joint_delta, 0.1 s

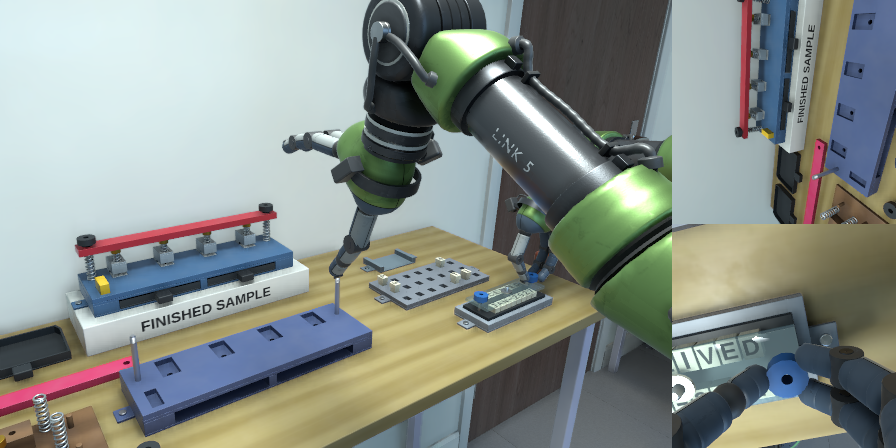R joints 16 21 60 39 -90 78, 572 -289 56, -1 -1 -100, -12 -99 1, 14, tips 0 -16 145, 12 15 146, -12 15 146. L joints 0 -9 130 0 -105 0, 519 221 290, 83 0 -55, -55 0 -83, 126, tips 0 75 145, 12 -74 147, -12 -74 147. Torso joints 842. Base. Camera 42 534 471, 77 -54 -34, -57 -82 2

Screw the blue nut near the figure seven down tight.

R495420613488709804486t500507498i500496499m500495499 B500500500
